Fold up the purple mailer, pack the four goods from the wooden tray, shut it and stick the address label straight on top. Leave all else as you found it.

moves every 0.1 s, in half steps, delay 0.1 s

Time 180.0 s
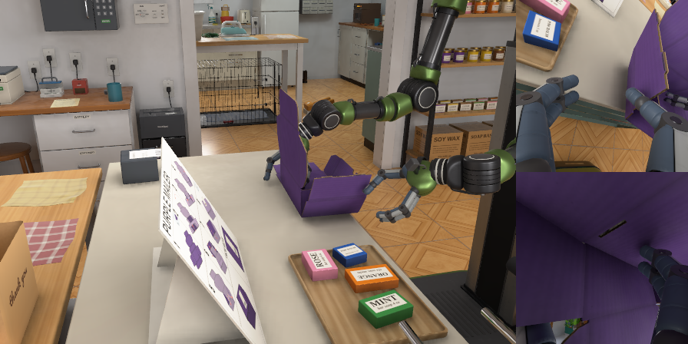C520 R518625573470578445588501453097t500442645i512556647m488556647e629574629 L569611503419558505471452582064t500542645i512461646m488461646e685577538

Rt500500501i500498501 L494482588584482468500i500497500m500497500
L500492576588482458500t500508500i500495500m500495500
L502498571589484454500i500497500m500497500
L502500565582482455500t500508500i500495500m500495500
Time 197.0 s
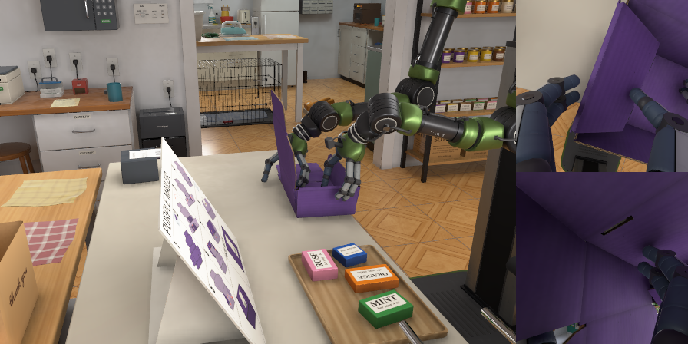C520 R516626572470577444588499452099t500441645i512559645m488556646e628574629 L549614528471595486456499590068t500547646i512463647m488462647e658576529

L548494503536432459500t500515498i500487500m500487500
L544500505540436472500i500493500m500493500
L530504507535452482500t500508499i500492500m500492500
L513504507526470492500t500502500i500501500m500501500
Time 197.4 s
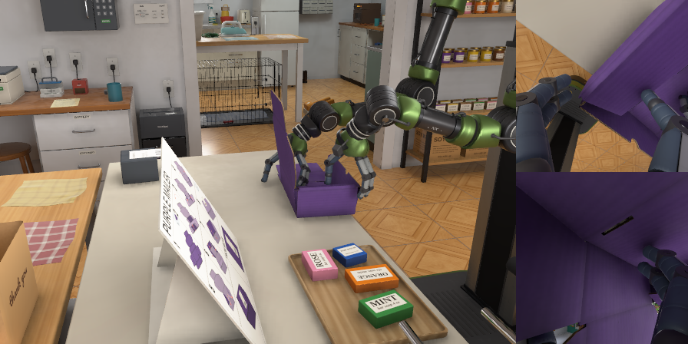C520 R516626572470577444588499452099t500441645i512560645m488556646e628574629 L558613529496600500426497567095t500563644i512452647m488451647e656575529

L499502510517486497500t500486502
L491500508511494500500t500490502i500504500m500504500
L489500508511498500500t500482502i500510500m500510500
L489500506511500503500t500476500i500518499m500518499
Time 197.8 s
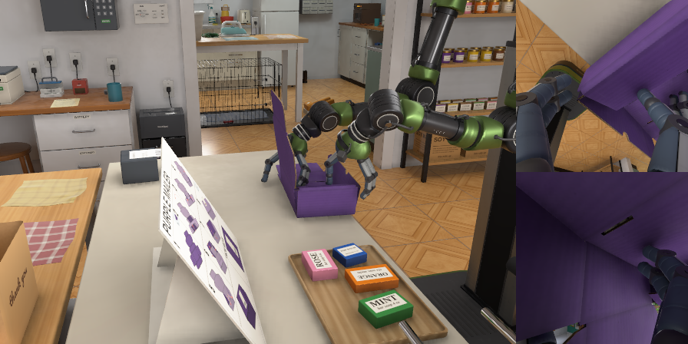C520 R516626572470577444588499452099t500441645i512559645m488556646e628574629 L558613531498599510420492559086t500556645i512453647m488453647e657575528

L489500503511506506500t500475499i500519498m500519498
L490500501511510509500t500470494i500524495m500524495
L494496494528508517500
L503492486552502527500t500476492i500526494m500525494
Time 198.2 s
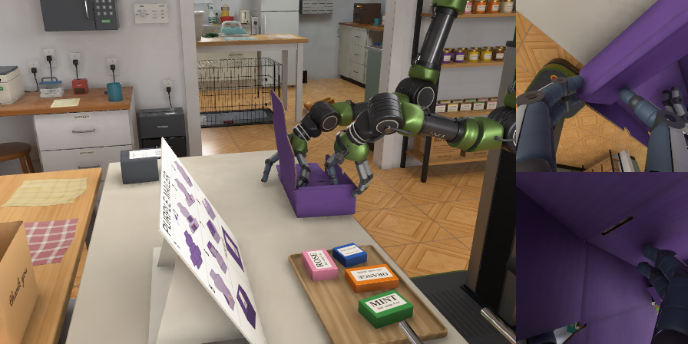C520 R516626572470577444588499452099t500441645i512559645m488556646e628574629 L556614531495598517422486561039t500527643i512470645m488472645e656575528

L510490479573490540500t500485495i500526494m500522495
L513490473586476550500t500492498i500521496m500517496
L514492475577460547500t500500502i500516497m500511498
L511496480562450537500t500505503i500511498m500506499
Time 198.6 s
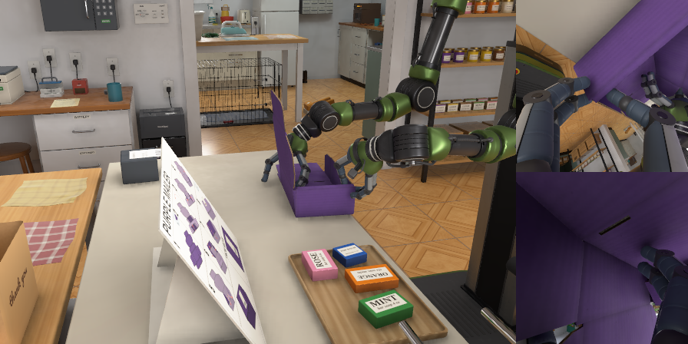C520 R517626572470577444588499452098t500441645i512557645m488556646e628574629 L558612528474581552426448544019t500515640i512477645m488481645e663576526

L509502489539454517500t500504502i500509498m500504499
L504506496518466499500t500504502i500505500m500501500
L500508500506480486500t500504502i500499501m500496501
L499510501500488480500t500503502i500497501m500495501
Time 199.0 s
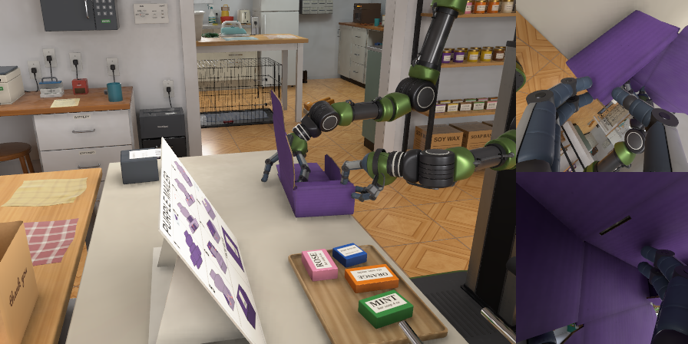C520 R517626572470577444588499452099t500441645i512557645m488556646e628574629 L559612526454567559425435515025t500522644i512479646m488482645e673578530

L500510503499492484500t500503502m500494501
L500510503i500496501m500496501
Li500496501
Lt500499500i500499500m500501500
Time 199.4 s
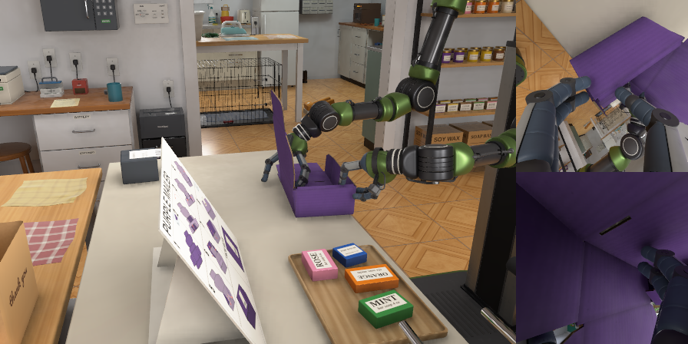C520 R517626572470577444587499452099t500441645i512557645m488556646e627574629 L559612526456570557420441512033t500526645i512477646m488476646e674578530

L497508503500500497500t500495499i500504499m500504499
Li500505499m500505499
Lt500494499i500505499
hold
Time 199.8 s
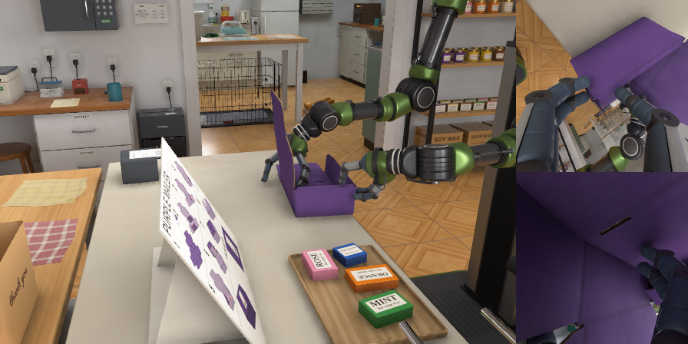C520 R517626572470577444588499452099t500441645i512557645m488556646e627574629 L559612526456570557420441511033t500526645i512477646m488476646e674578530

hold
Lm500503499
L499510501
L499516501
L499520501
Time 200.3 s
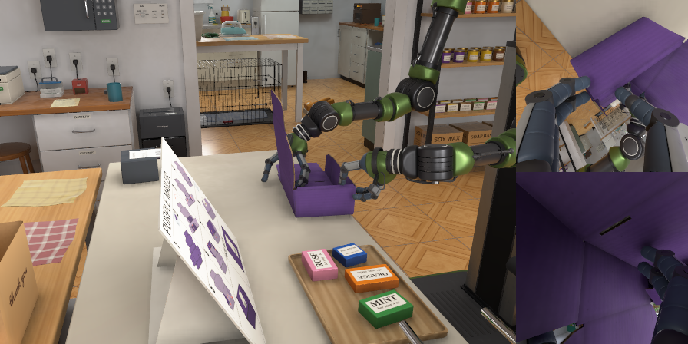C520 R517626572470577444588499452099t500441645i512557645m488556646e627574629 L559612526456570557420441512032t500526645i512477646m488477646e674578530

L497524503
L497524503i500503500
L497524503
hold
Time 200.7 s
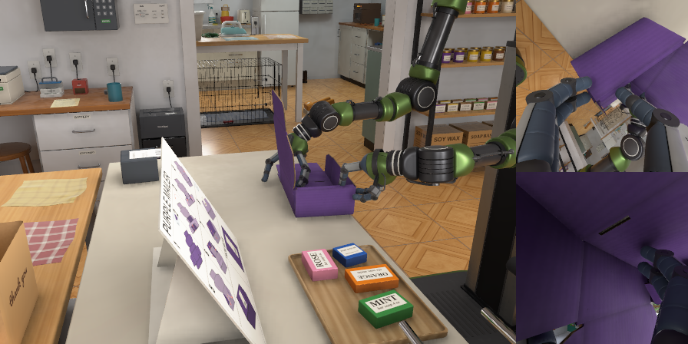C520 R517626572469577444587499452098t500441645i512557646m488556646e628574629 L559613526456569557421440512031t500527645i512479645m488478646e674578530

hold
hold
hold
L497508506497506494500t500496499i500501500m500501500
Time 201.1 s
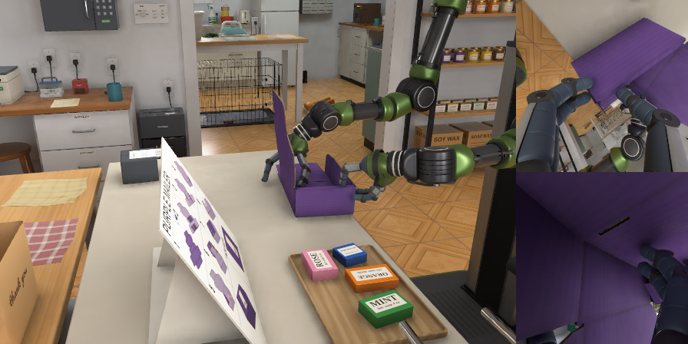C520 R517626572469577444587500451098t500441645i512557646m488556646e628574629 L559613525456569557421440512031t500527645i512480645m488478646e674578530

L494498508490516493500t500499500i500501500
L487494515470530481500t500501500i500499500m500499500
L481496521449540469500
L479500530430546457500t500502500i500498500m500498500
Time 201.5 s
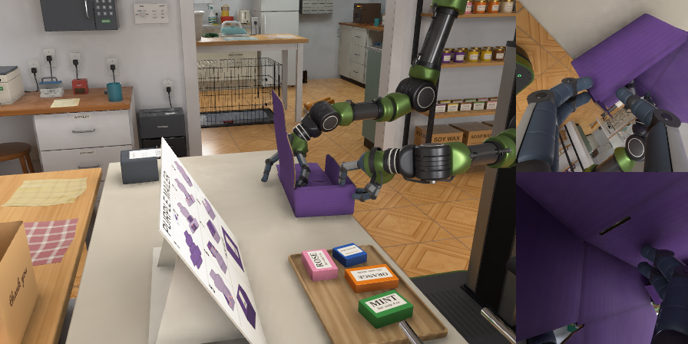C520 R517626572470577444587499452099t500441645i512557645m488556646e628574629 L559613526462574556420443521032t500528645i512479645m488478646e671578529

L479508532420548453500t500501500m500500499
L481518530423538450500t500507500i500492500m500493500
L486526523432526454500t500509500i500489500m500491500
L493532513448512461500t500510500i500488500m500490500
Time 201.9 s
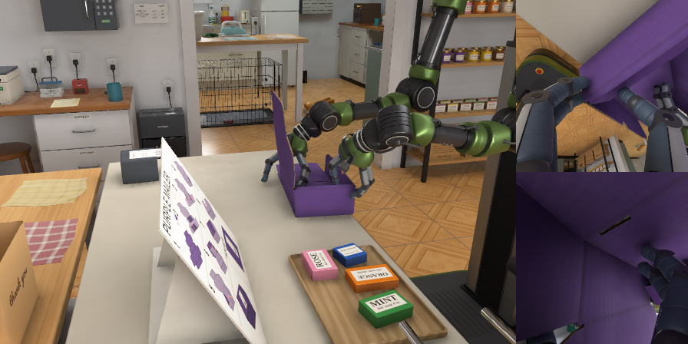C520 R517626572470577444588499452099t500441645i512557645m488556646e628574629 L556614530494596526421480558041t500531645i512474646m488473646e656575526

L500534503465504470500t500503500i500495500m500496500
L507532496477500480500t500493499i500505500m500505500
L511528492489500489500t500479496i500516498m500516498
L514524489497498497500t500482497i500514498m500514498
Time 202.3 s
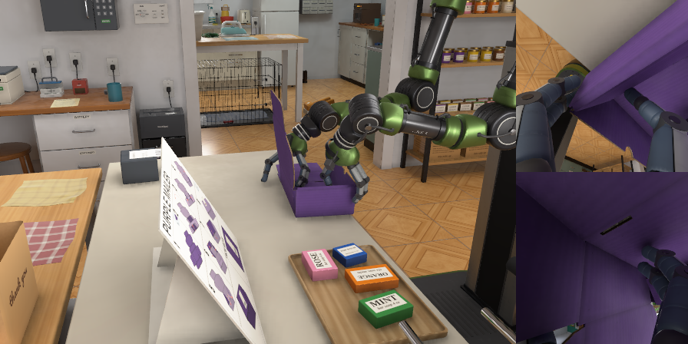C520 R516626572470577444588499452099t500441645i512558645m488556646e628574629 L556620531514599502423509563056t500538645i512465646m488465646e647573528

L516518487504494504500t500489498i500509499
L516512487506488509500t500492499i500507499m500510498
L513508487507484510500t500492498i500507499m500508499
L509506492504486507500t500491498i500507499m500508499
